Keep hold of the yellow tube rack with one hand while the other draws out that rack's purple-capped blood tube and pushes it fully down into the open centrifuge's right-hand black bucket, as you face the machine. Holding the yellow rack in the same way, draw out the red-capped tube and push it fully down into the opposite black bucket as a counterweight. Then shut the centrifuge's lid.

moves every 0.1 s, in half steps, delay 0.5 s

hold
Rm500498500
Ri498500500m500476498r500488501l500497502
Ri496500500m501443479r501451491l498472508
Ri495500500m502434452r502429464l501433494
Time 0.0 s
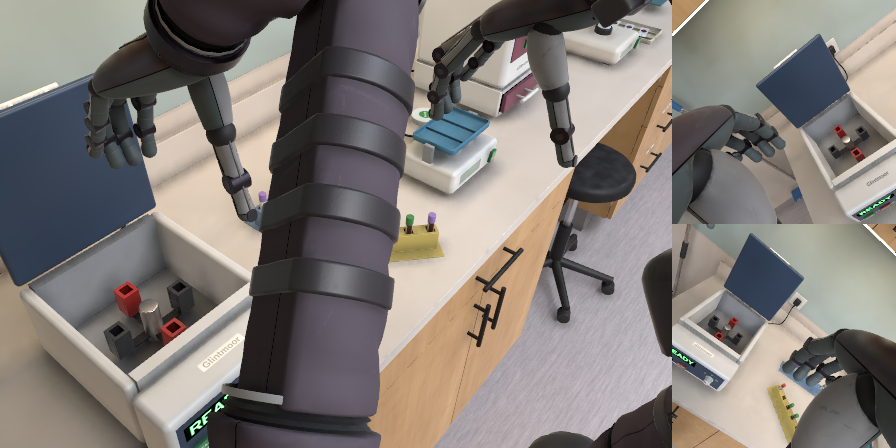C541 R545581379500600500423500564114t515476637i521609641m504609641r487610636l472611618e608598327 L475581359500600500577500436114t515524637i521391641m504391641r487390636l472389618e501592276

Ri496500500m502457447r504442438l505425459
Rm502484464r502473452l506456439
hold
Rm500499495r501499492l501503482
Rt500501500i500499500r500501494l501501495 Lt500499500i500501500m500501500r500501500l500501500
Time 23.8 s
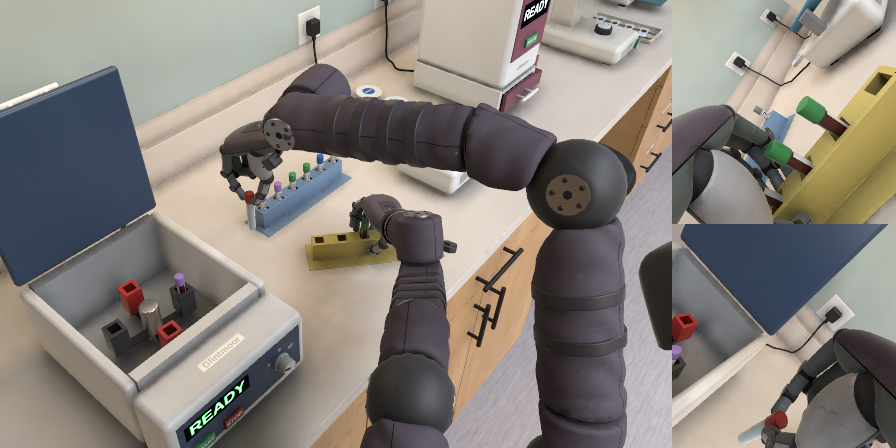C541 R466660451495600508410492542000t515530639i515554641m506538566r491537557l477536552e567600382 L524709483467589532504535407027t515482639i521439640m504439640r487440637l473441621e527649350

R396502406499494502500e433518493
R396506406500494500500e430520491 Lt502487498i499508497r500503499
R401516411500494500500
R409532420502494501500
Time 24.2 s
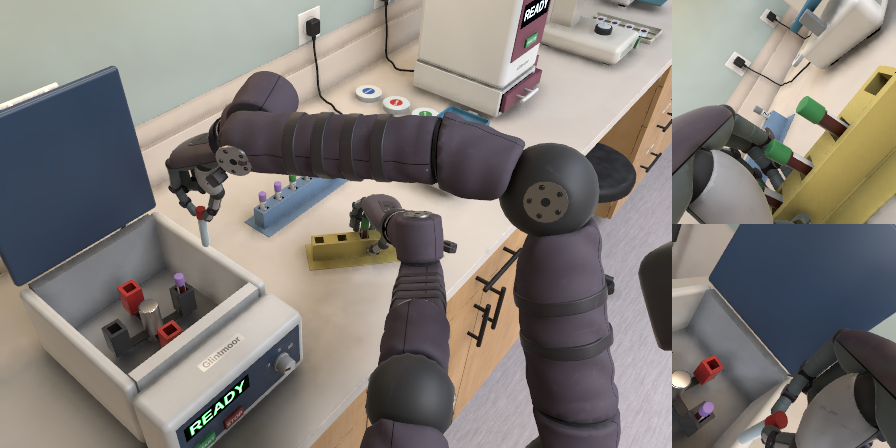C541 R451658438495600508408492539000t515530639i515554641m506538566r491537557l477536552e560600380 L524709483467589532504535407027t515482639i521439640m504439640r487440637l473441621e527649350

R432554437
R455568457
R477568476499498502500
R491556488
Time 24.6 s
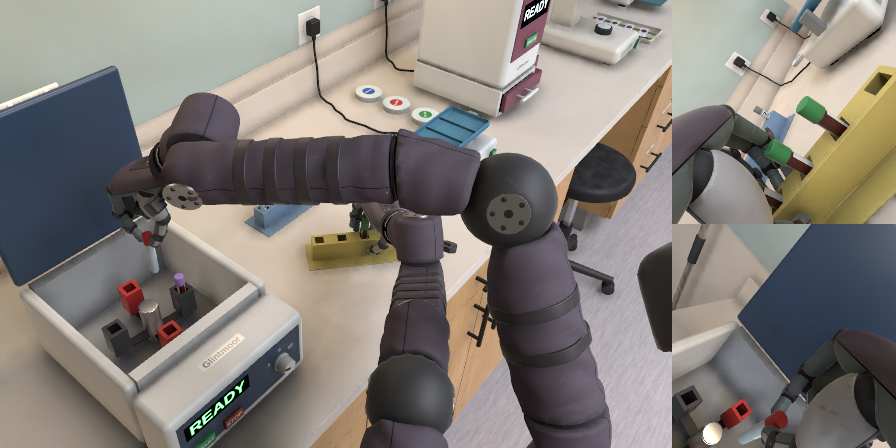C541 R432658421494600508407492536000t515530639i515554641m506538566r491537557l477536552e546604378 L524709483467589532504535407028t515482639i521439640m504439640r487440636l473441621e527649350

R497534494
hold
R500504496
hold
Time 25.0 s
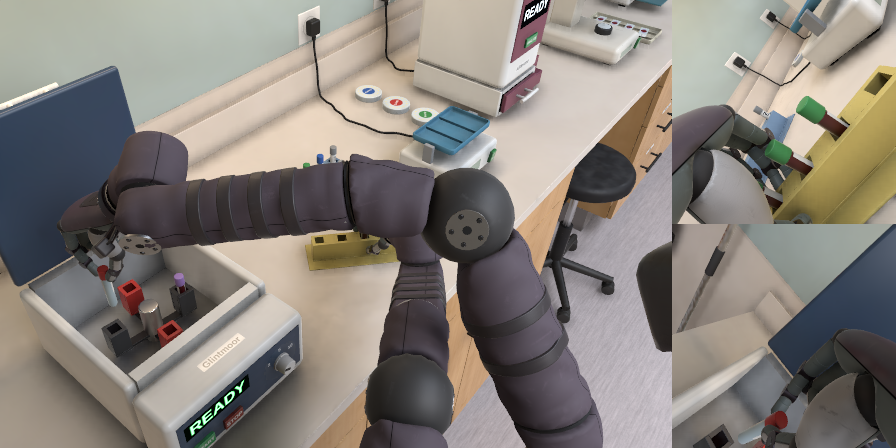C541 R421667412494599508406492534000t515530639i515554641m506538566r491537557l477536552e539606376 L524709483467589532504535407028t515482639i521439640m504439640r487440636l473441621e527649350

hold
hold
R501502498
R501506498
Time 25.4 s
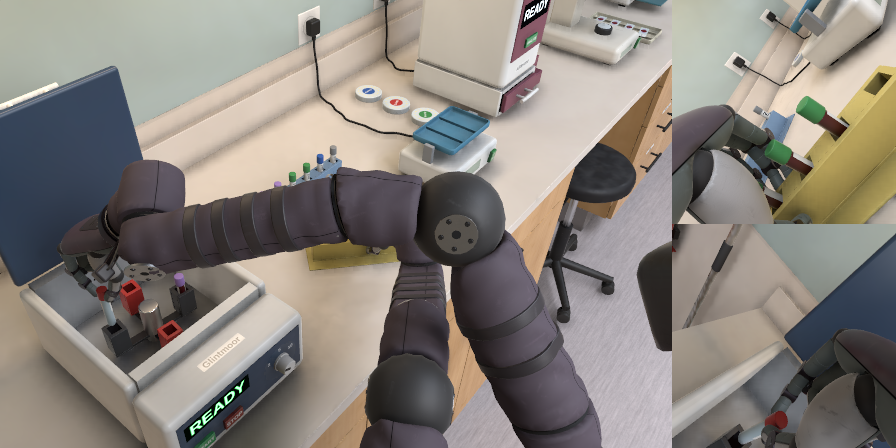C541 R420673411493600507406491533000t515530639i515554641m506538566r491537557l477536552e538606376 L524709483467589532504535407028t515482639i521439640m504439640r487440636l473441621e527649350

R501510498
R501512498
R502516496
R502522496
R500530496
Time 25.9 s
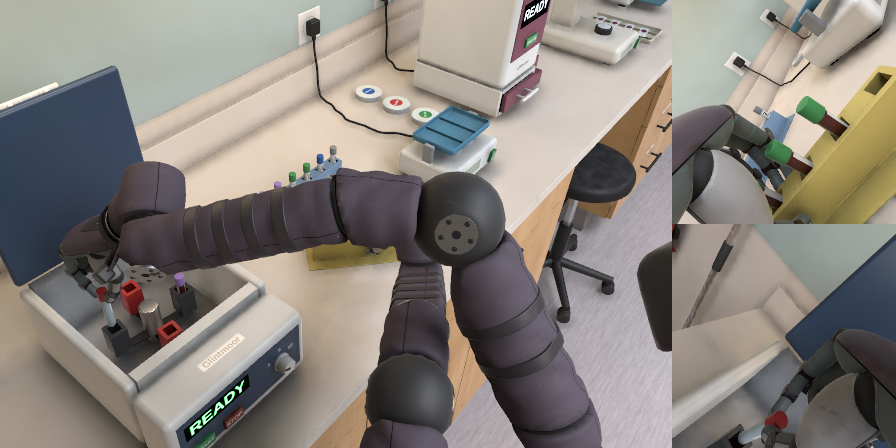C541 R420674411493599507406491533000t515530639i515554641m506538566r491537557l477536552e538606376 L524709483467589532504535407028t515482639i521439640m504439640r487440636l473441621e527649350

R499534497
R499538497
R501536498
R500530496
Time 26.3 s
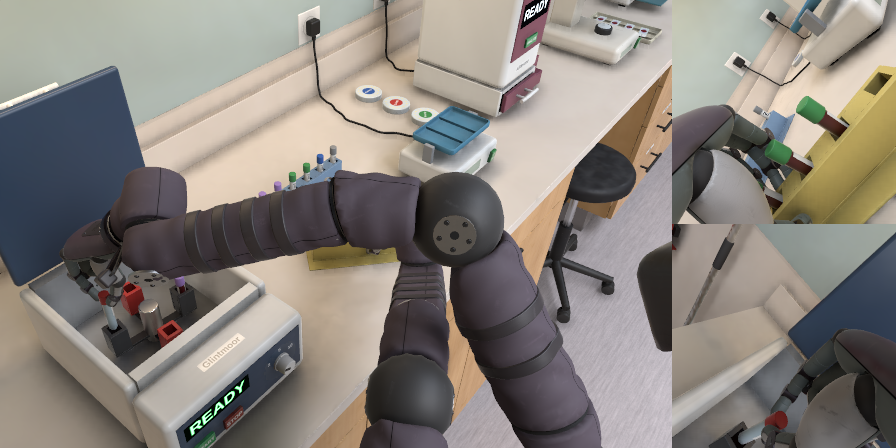C541 R420677411493600507406491533000t515530639i515554641m506538566r491537557l477536552e537607376 L524709483467589532504535407028t515482639i521439640m504439640r487440636l473441621e527649350

R500524496
R500518496
R499512497
hold
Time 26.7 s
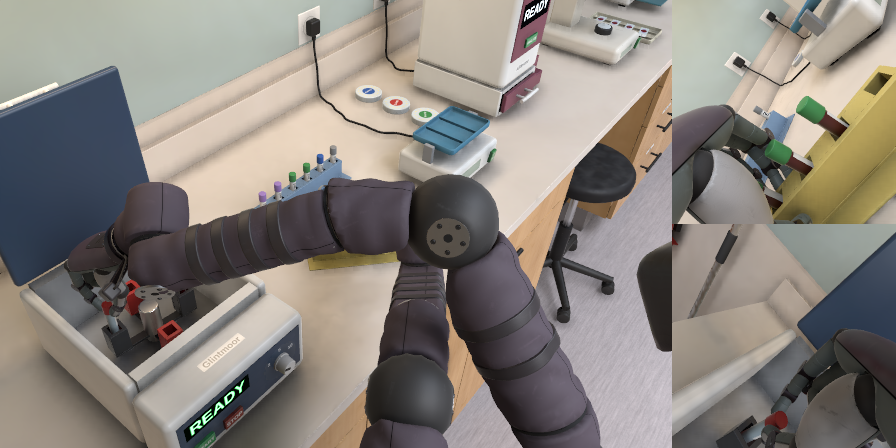C541 R420683411493600507406491533000t515530639i515554641m506538566r491537557l477536552e536607376 L524709483467589532504535407028t515482639i521439640m504439640r487440636l473441621e527649350

R501504498
hold
hold
Rt500508498i501492497
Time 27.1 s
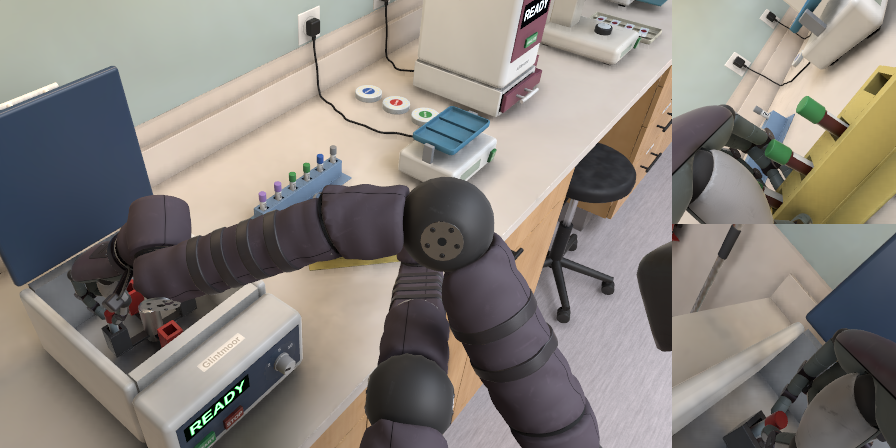C541 R420687411493599507406491533000t515530639i515554641m506538566r491537557l477536552e535608375 L524709483467589532504535407028t515482639i521439640m504439640r487440636l473441621e527649350

Rt500503499i500497499 Lt500487498
R501498498t500499500i500501500
Rt500497500i500503500
Rt500495500i500505500
R500498496t500490500i500510500m500497504r500498505l500498504
